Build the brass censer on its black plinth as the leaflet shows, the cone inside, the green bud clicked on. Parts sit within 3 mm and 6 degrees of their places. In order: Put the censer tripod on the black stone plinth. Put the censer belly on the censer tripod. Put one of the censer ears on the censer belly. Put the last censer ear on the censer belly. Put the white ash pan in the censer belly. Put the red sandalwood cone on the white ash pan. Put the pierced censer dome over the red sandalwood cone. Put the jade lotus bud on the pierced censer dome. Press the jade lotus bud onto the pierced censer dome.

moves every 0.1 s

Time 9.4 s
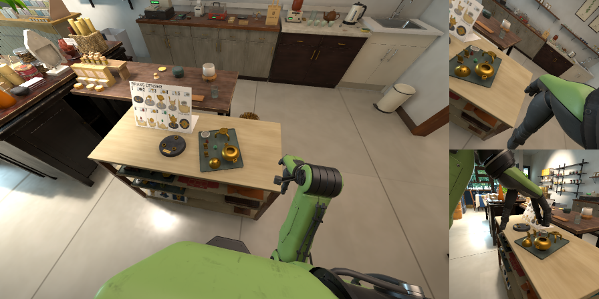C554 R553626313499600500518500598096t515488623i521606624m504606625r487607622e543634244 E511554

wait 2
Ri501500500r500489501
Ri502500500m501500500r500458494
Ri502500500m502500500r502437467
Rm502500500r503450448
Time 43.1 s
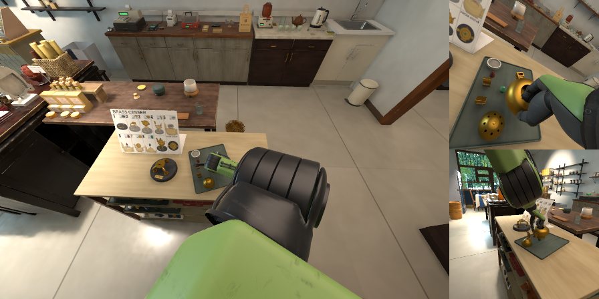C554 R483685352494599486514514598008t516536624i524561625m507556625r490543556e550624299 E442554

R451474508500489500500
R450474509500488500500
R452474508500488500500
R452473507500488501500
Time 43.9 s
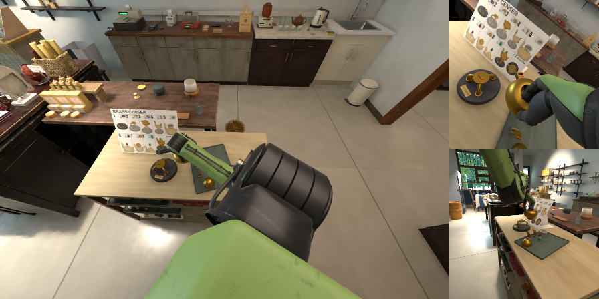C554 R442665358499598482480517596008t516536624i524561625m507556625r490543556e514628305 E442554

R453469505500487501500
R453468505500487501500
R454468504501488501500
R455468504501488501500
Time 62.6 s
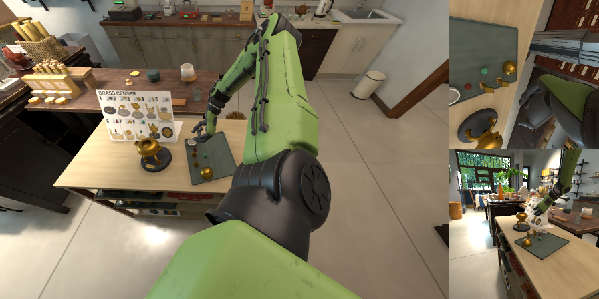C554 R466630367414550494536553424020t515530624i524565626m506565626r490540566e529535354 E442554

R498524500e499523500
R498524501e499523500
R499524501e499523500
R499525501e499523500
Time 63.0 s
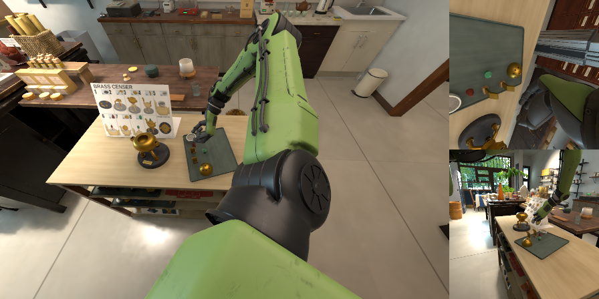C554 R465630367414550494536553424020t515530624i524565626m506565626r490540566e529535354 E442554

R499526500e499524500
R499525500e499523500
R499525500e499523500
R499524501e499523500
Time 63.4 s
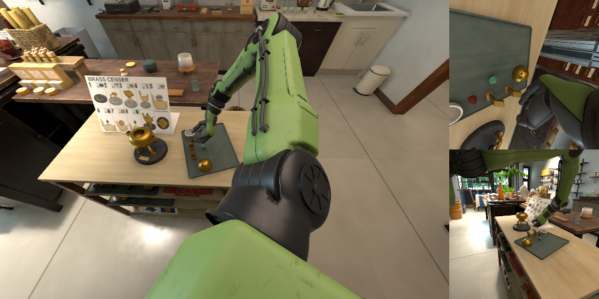C554 R465630367414550494536553424020t515530624i524565626m506565626r490540566e529535354 E442554

R499524501e499523500
R499523501e500523500
R499520500e500522500
R499516500e500519500
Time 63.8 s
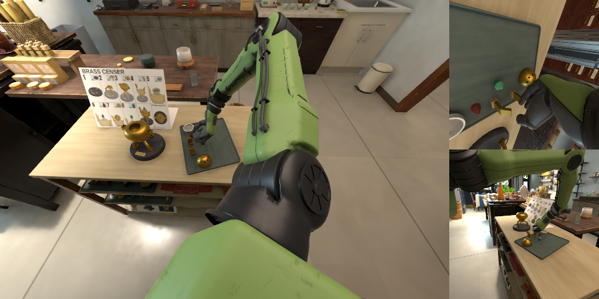C554 R465629367414550494536553423020t515530624i524565626m506565626r490540566e529535354 E442554

R499510500e500512500
R500504500
hold
hold
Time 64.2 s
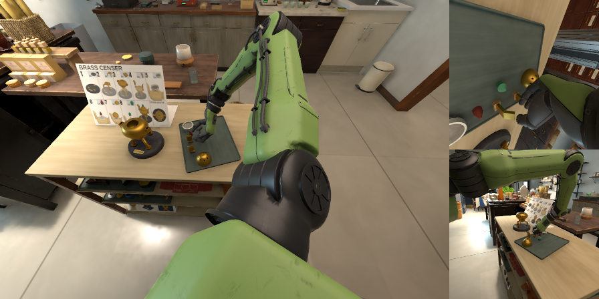C554 R465628367414550493536553423020t515530624i524565626m506565626r490540566e529534354 E442554

hold
R497504500502503499500
R493507501504506497500
R488509501506510496500
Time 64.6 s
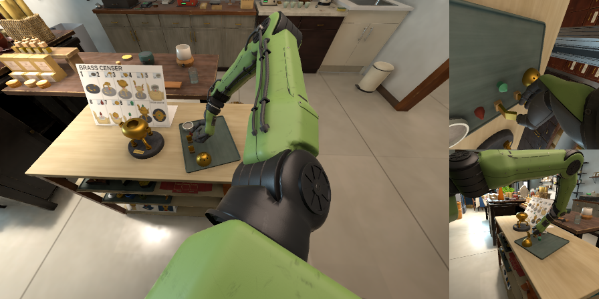C554 R464630368414551498534554423020t515530624i524565626m506565626r490540566e529534354 E442554

R486510501507513496500
R486510501508514496500
R488508502508512496500
R491506501506509496500
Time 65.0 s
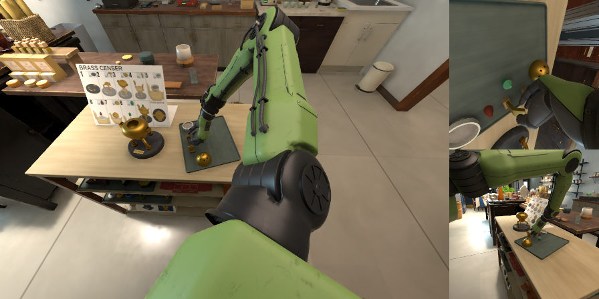C554 R459634369419555519524561424020t515530624i524565626m506565626r490540566e526532354 E442554

R493505500505506496500
R496503500
hold
Rm500501500
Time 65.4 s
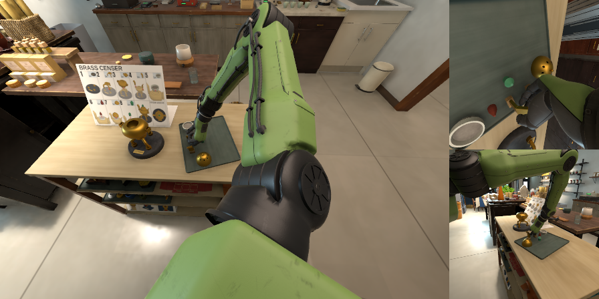C554 R457635370422557525522563426019t515530624i524565626m506564625r490540566e523531354 E442554

hold
Rt500504500i500495500m500496500
Ri500494500m500495500
R500500499500501500500t500504500i500494500m500495500
Rt500504500i500494500m500495500
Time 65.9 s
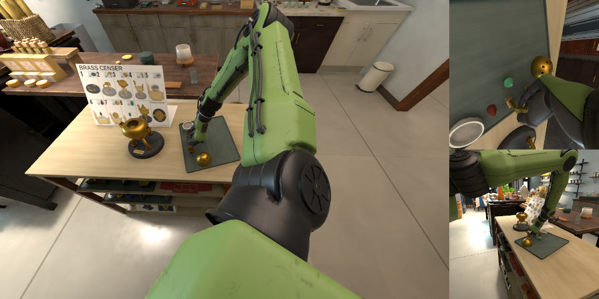C554 R457635370422557525522563426012t515533624i524560626m506560625r490540566e523531354 E442554

Ri500494500m500495500
Rt500504500i500494500m500495500
Rt500499500m500494500
Rt501508498i499495498m500497498r500500499
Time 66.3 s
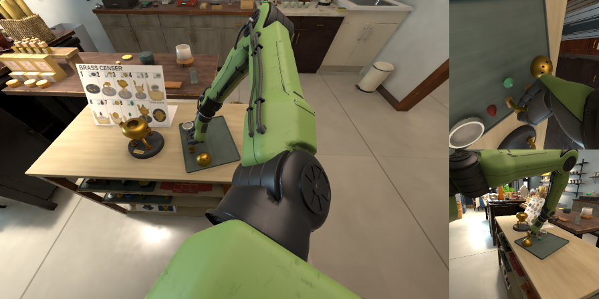C554 R457635370422557526522563425005t515534625i524554626m507554626r490540566e523531354 E442554

Rt502517494i498492496m499494496r500500497
Rt502525490i497490495m499492494
Rt502523491r500500497
Ri497488495m499490495r500500497
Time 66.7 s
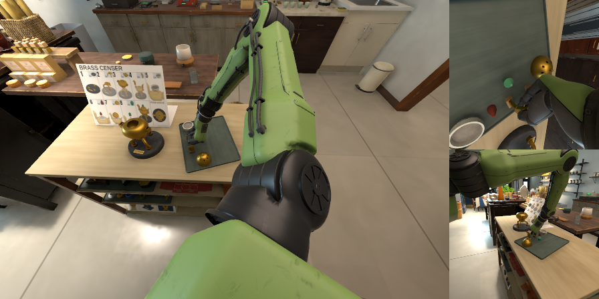C554 R457635370422557526522563425002t515537624i523554626m507554625r490540563e523531354 E442554

hold
Rr500500497
hold
Rr500501497
R500497500
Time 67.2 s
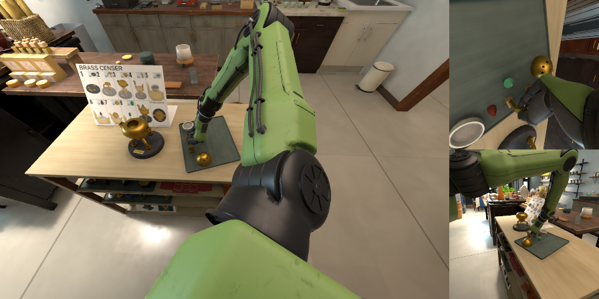C554 R457635370422557526522563425002t515537624i523554626m506554625r490540559e523531354 E442554

R500493500e500493500
R500487500r500501498e500488500
R500482499e500483500
R500477499e501479500
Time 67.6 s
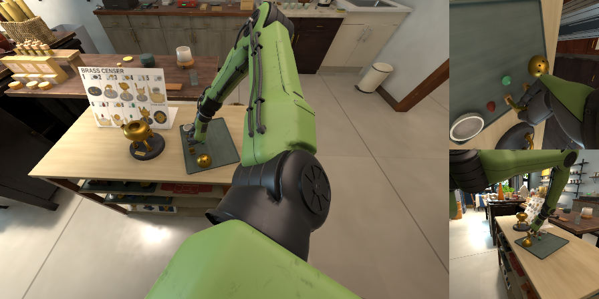C554 R457635370422557526522563425002t515537624i523554626m506554625r490542556e523529354 E442554

R500473499r500501500e502476500
R500469500e503476500
R501470500e502476500
R502473499e501477500
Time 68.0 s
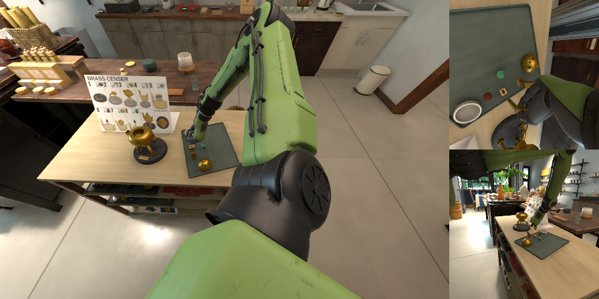C554 R457634370422557525521562425002t515537624i523554626m506554625r490543556e524530354 E442554

R502474499e500477500
R502474499e500477500
R502474499e500477500
R502474499e500477500
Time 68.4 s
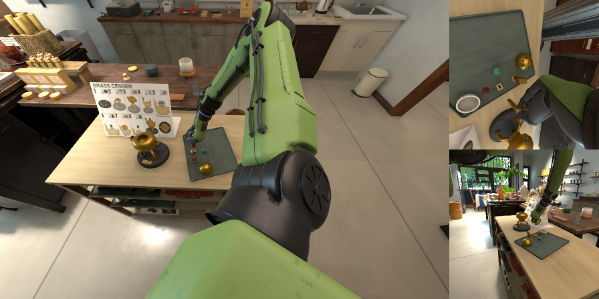C554 R457634370422557525521562425002t515537624i523554626m506554625r490543556e524529354 E442554

R502475499e500477500
R501473499e500476500
R501473499e500476500
R501474499e500477500
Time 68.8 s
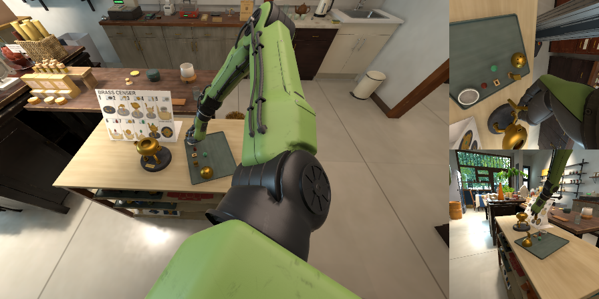C554 R457634370422557525521562425002t515537624i523554626m506554625r490543556e524530354 E442554

R502474499e501477500
R502474499e501477500
R502475499e500477500
R502473499e500476500
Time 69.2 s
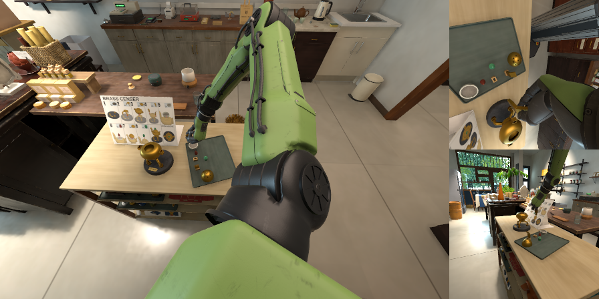C554 R457634370422557525521563425002t515537624i523554626m506554625r490543556e524530354 E442554

R501473498e500476500
R501474499e500477500
R502478499e499477500
R502483499e499480500
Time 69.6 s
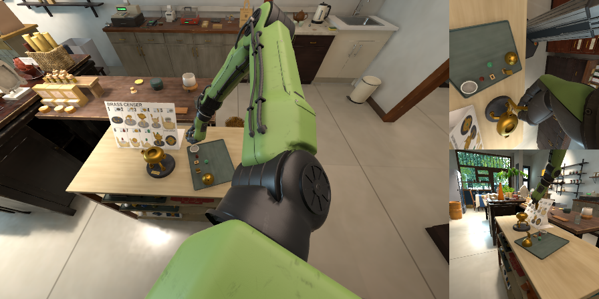C554 R457634370422557526521563425002t515537624i523554626m506554625r490543556e524530354 E442554

R501488499e499487500
hold
hold
hold
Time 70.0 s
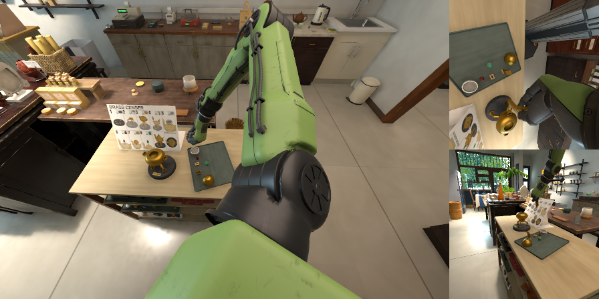C554 R457635370422557526522563425002t515537624i523554626m506554625r490543556e523531354 E442554

hold
hold
hold
B500500505
B500500515
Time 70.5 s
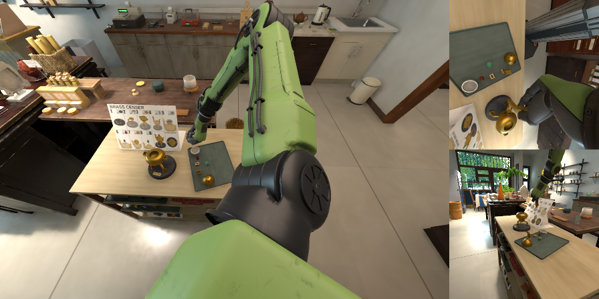C554 R457635370422557526522563425002t515537624i523554626m506554625r490543556e524531354 E442554

B500500528
R498499499 B500500541
B500500553
B500500563
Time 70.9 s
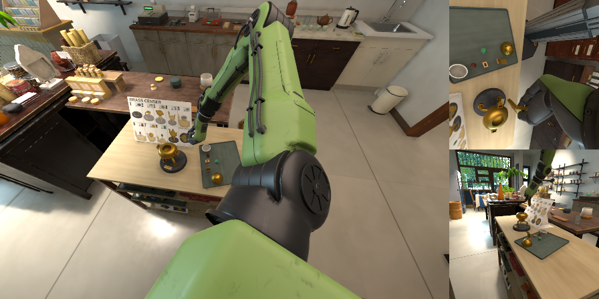C554 R457635370422557526522563425002t515537624i523554626m506554625r490543556e526530354 E442554

R499499499 B500500571
R499499499 B500500577
B500500580
B500500582
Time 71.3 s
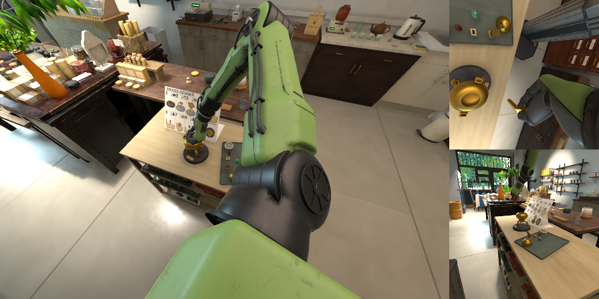C554 R457635369422557526522563425002t515537624i523554626m506554625r490543556e527530353 E442554

B500500581
R500499499 B500500578
B500500573
B500500566
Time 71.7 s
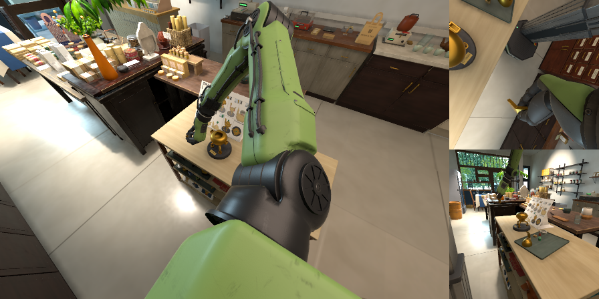C554 R457635369422558526522563425002t515537624i523554626m506554625r490543556e526530354 E442554

Rt501521491 B500500557
B500500546
R501500500 B500500534
B500500522
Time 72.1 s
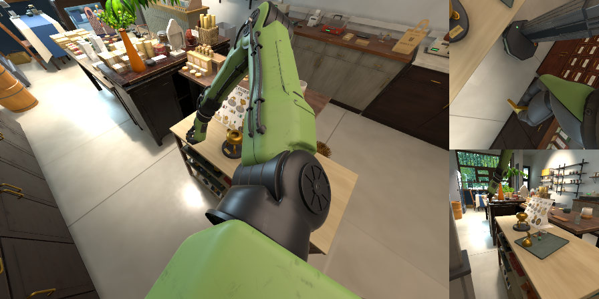C554 R457635370422558526522563425002t514537624i523554626m506554625r490543556e524530354 E442554

hold
R502500500
hold
hold
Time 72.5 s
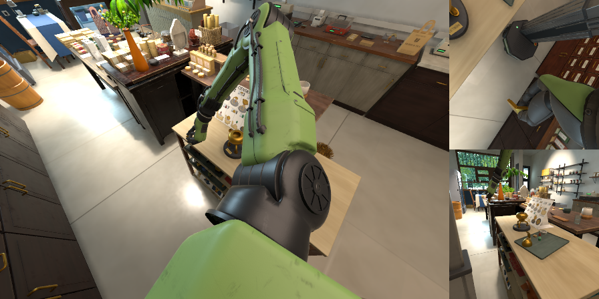C554 R457635370422557526522563425002t514537624i523554626m506554625r490543556e523531354 E442554

hold
hold
hold
R500493500e500494500
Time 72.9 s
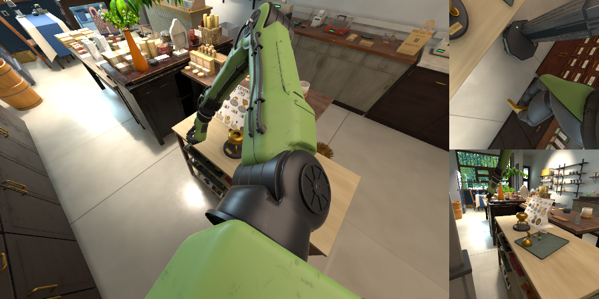C554 R457635370422557526522563425002t514537624i523554626m506554625r490543556e523531354 E442554

R500485500e500486500
R500478499e500479500
R501479498e501479500
R501485499e500485500
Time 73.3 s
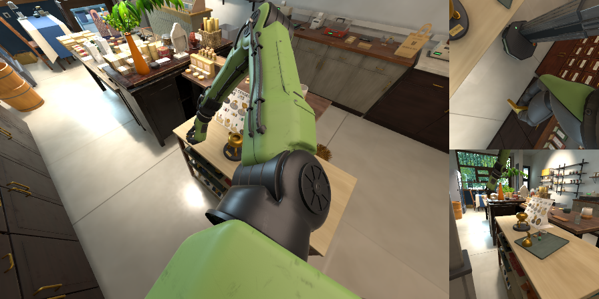C554 R457635370422557526522563425002t514537624i523554626m506554625r490543556e523532354 E442554

R500493500
hold
hold
hold
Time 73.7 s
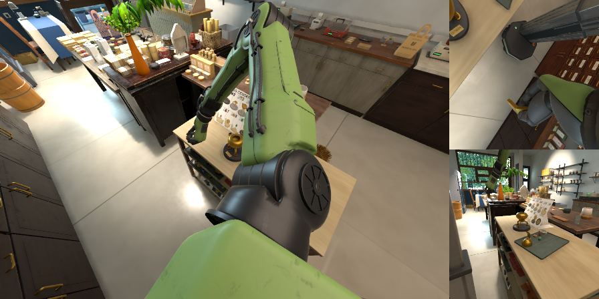C554 R457635370422557526522563425002t514537624i523554626m506554625r490543556e523531354 E442554

hold
R505502502500505502500
R510505506500511504500
R516508510500517507500
